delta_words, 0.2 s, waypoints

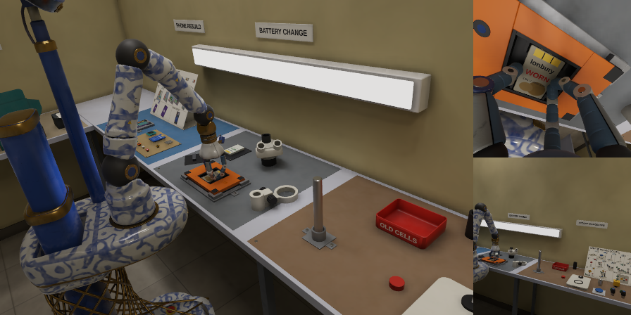R -162 684 1210, 3 100 -5, 59 -6 -81, 28, tips 0 -56 146, 5 3 146, -5 3 146. Base. Camera 715, -6 45 89, 99 12 0

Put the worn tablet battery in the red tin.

R right 1 up 7 near 1 tipaway 0 open 17t500547486i459476449m540476449 B500500500
